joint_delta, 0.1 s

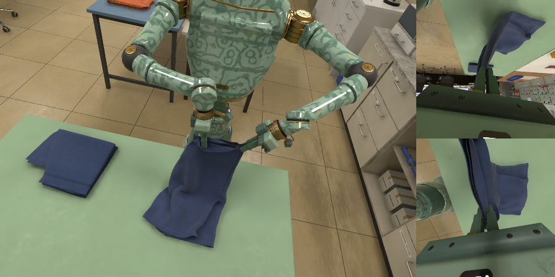R joints 70 20 -78 93 96 -101 10, 470 -27 1058, 14 16 -98, 99 1 14, 7. L joints 87 48 -106 100 125 -42 132, 468 116 1075, 11 -66 -74, 99 0 14, 4. Torso joints 474. Base. Camera 1085 -22 1756, -68 1 -74, -15 98 14

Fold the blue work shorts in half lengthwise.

R503489507463500505472501 L493485513462525480482496 B487500500
